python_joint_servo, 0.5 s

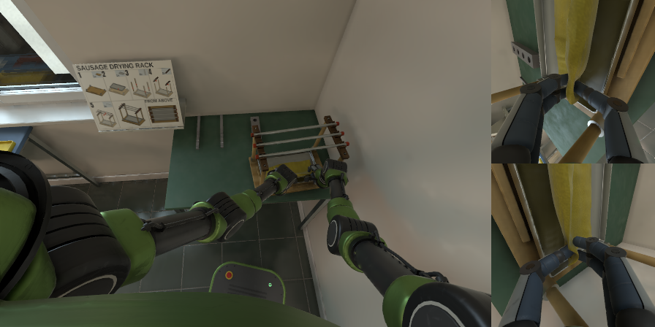R joints 3 23 45 1 -65 -25, 662 -209 871, 63 25 -73, 68 26 68, 0, tips 0 -6 142, 12 8 145, -12 8 145. L joints -34 27 39 -3 -64 56, 589 -21 871, 63 25 -73, -69 -26 -68, 0, tips 0 7 142, 12 -7 144, -12 -7 145. Torso joints 835. Base. Camera 101 12 1824, 49 10 -86, 20 -98 0
right.servo_j([0.050, 0.407, 0.780, 0.024, -1.140, -0.430])
right.gripper.move(0.000)
right.move_thumb(0.000, -0.006, 0.142)
right.move_index(0.012, 0.008, 0.145)
right.move_middle(-0.012, 0.008, 0.145)
left.servo_j([-0.592, 0.463, 0.687, -0.047, -1.124, 0.979])
left.gripper.move(0.000)
left.move_thumb(0.000, 0.007, 0.142)
left.move_index(0.012, -0.007, 0.144)
left.move_middle(-0.012, -0.007, 0.145)
torso.move(0.835)
base.move(0.000, 0.000, 0.000)

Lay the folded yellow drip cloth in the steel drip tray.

right.servo_j([0.043, 0.440, 0.731, 0.024, -1.123, -0.424])
right.move_thumb(0.000, 0.002, 0.139)
right.move_index(0.012, 0.001, 0.142)
right.move_middle(-0.012, 0.000, 0.142)
left.servo_j([-0.572, 0.497, 0.635, -0.047, -1.104, 0.960])
left.move_thumb(0.000, 0.001, 0.139)
left.move_index(0.012, 0.000, 0.142)
left.move_middle(-0.012, -0.001, 0.142)
